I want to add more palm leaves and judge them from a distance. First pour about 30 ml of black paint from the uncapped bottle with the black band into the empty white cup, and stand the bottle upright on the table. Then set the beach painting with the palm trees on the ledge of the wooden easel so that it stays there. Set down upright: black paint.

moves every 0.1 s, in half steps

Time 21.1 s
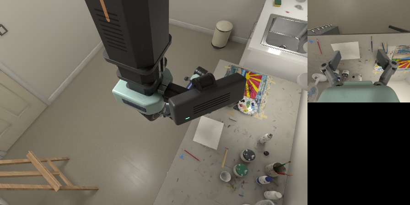C561 R564784426500600500546500589096e514750373

hold
R505498493502504500500
R515494485506512499500
R528490471513520496500
R541486459519530496500
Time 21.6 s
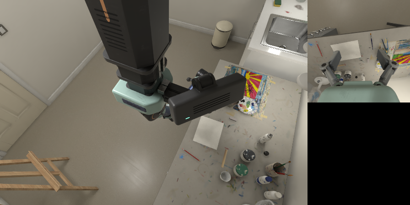C561 R568782422502600507555493583096e515751370

R549484448521536496500
R556482444523540496500
R556480442523542496500
R559480440525542495500
R556480442525542495500
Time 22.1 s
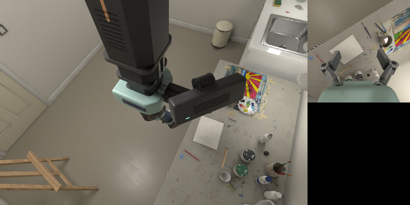C561 R581778408510596525579477557096e515754359

R556480442524542494500
R559480440524542494500
R559480440525542495500
R556480442525542495500
R558480442524542494500
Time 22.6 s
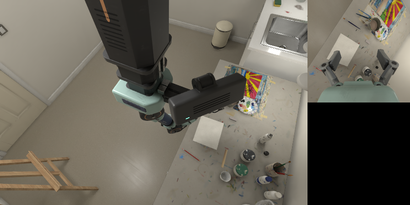C561 R598772391528587540593464512096e515755351

R558480442524542494500
R559480440524542494500
R557480440525542495500
R557480440525542495500
R557480440524542494500
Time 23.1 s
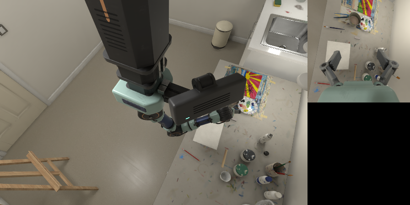C561 R614766375548576544587463468096e516755345

R559478438524544494500
R559478440524544494500
R559478438525544495500
R557480440524542494500
R557480440524542494500
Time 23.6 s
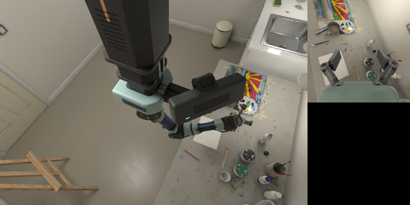C561 R629761359567564537565472430096e519754341

R559478440524542494500
R557478440524542494500
R559478438524544494500
R557480438524544494500
R554480443522540494500
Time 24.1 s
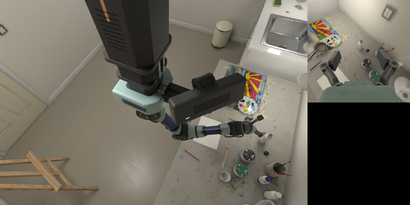C561 R644755342581554522533489406096e525751338

R549482447522538494500
R539486457517530495500
R528490471511522498500
R515494485504512499500
hold
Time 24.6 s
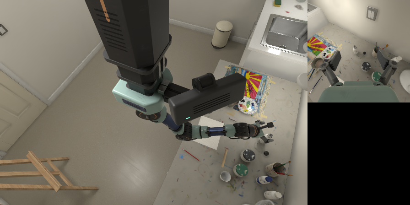C561 R652752334586550511513500401096e530748337

R500500500500502500500
hold
hold
hold
B503504500
B510515500
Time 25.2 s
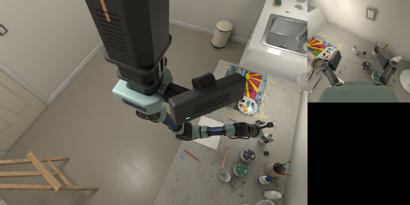C561 R652752334586550510512500401096e531748337

B519528500
B526539500
B530544500
B529543500
B525537501
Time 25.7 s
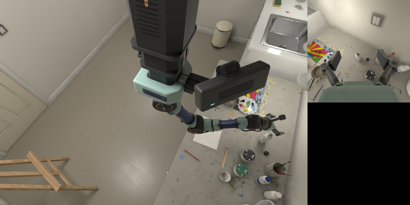C561 R673752345586550510512500401096e551748348

B518526501
B508512500
hold
hold
hold
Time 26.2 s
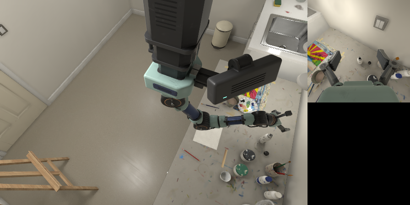C561 R680752349586550510512500401096e558748352

hold
hold
hold
R500504500
R500510500e500510500
R500518500e500520500
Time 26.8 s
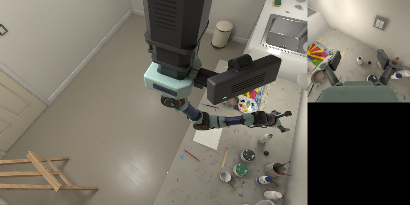C561 R680753349586550511512500401096e558749352

R500526500e500530500
R500532500e500534500
R500542500e500540500
R500548500e498542500
R500552500e498544500
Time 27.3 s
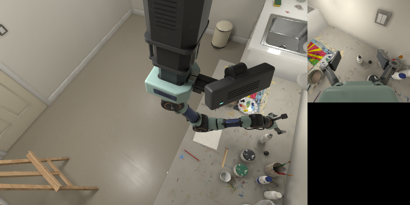C561 R680763349586550511512500401096e558759352

R500548500e498544500
R500546500e498544500
R500544500e500544500
R500544500e500544500
R500542500e500544500
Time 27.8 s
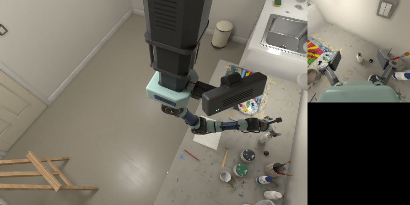C561 R680776349586550511512500401096e558770352

R500544500e500544500
R500542500e500542500
R500538500e500540500
R500538500e500542500
R500542500e500542500
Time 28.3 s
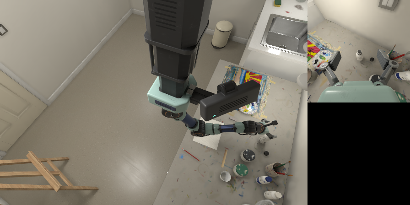C561 R680787349586550511512500401096e558781352

R500542500e500542500
R500546500e500544500
R500544500e500544500
R500544500e500542500
R500540500e500542500
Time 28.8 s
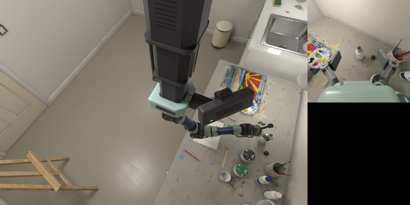C561 R680798349586550511512500401096e558793352

R500542500e500542500
R500540500e500542500
R500542500e500542500
R500542500e500542500
R500542500e500542500
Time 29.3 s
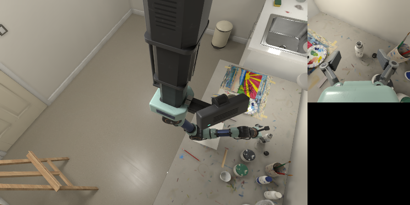C561 R680808349586550511512500401096e558804352

R500542500e500544500
R500542500e500544500
R500540500e500542500
R500542500e500542500
R500542500e500542500
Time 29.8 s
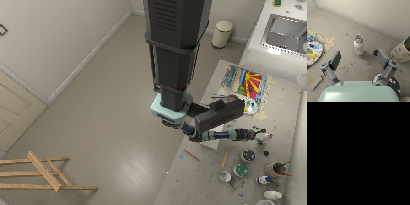C561 R680821349586550511512500401096e558816352

R500544500e500542500
R500540500e500542500
R500534500e502542500
R500526500e504536499
R500520500e502526500
